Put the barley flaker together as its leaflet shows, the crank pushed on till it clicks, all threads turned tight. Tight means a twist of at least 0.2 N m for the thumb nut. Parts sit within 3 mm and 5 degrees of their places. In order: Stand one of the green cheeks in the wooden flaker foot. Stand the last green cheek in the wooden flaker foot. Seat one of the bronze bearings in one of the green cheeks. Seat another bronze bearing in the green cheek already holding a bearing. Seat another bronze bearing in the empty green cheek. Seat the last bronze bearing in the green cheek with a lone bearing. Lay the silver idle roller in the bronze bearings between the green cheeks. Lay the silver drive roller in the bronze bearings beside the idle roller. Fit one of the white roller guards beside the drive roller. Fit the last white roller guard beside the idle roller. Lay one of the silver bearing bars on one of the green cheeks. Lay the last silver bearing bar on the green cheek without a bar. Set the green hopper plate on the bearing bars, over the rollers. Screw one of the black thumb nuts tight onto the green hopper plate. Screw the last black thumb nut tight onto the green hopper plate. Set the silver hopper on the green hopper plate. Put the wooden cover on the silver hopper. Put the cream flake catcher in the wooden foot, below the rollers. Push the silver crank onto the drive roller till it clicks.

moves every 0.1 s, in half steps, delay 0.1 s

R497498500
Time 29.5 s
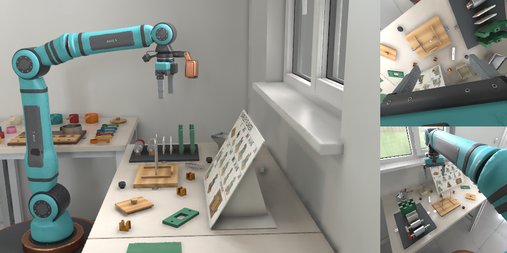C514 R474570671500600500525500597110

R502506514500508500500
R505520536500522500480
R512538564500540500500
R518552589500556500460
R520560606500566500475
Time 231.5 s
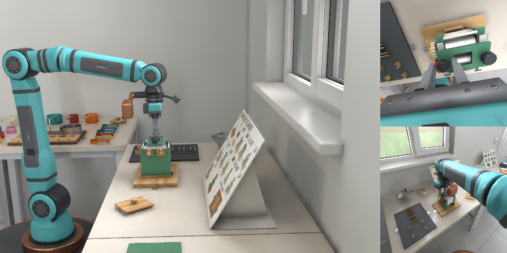C514 R464607662499600500505500400035

R499478501
R500460503499498499500
R507452507499486499500
R516460515499472499505
R531472526500458500500
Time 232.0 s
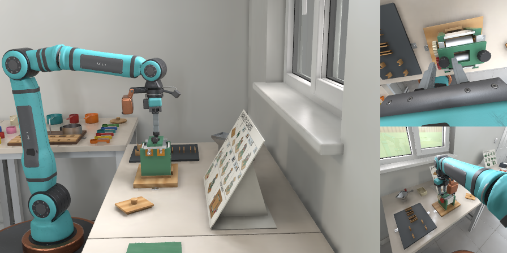C514 R464601663500600499509499400035

R545484538500448500517
R564496556500436500500
R580504570499424499513
R594514582499416499500
R600518590500414500513
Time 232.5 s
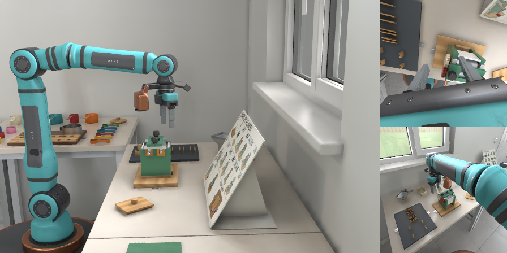C514 R477599673500600499550499414067

R603522593501412499500
R604524594501412499513
R604526594501412499500
R603526596501412499511
R603528596500412500500
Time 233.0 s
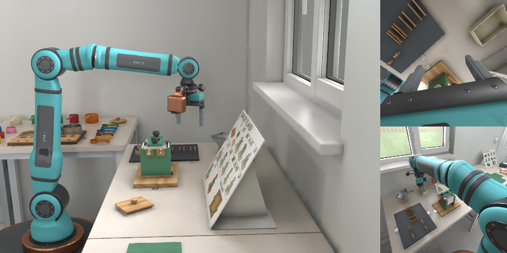C514 R499605692500600499592500461102

R603526596501412499500
R603526593501414499500
R602528591501414499500
R599528588501412499500
R592528584500414500500
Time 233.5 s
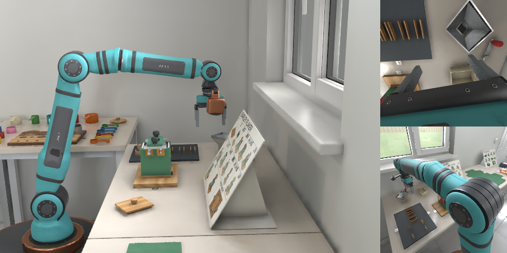C514 R521611712500600499597500524104

R576526569500422500500
R558524552501436499500
R537528532501452499500
R522530518501468499500
R508524509501482499500
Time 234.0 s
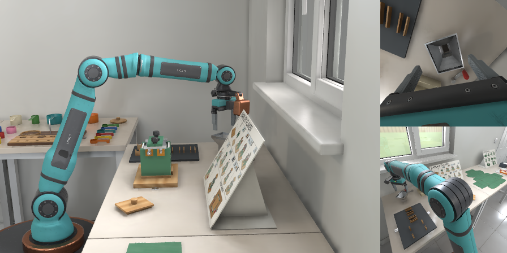C514 R535617725500600499573501568104

R503512503
hold
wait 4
R497496497
hold
hold
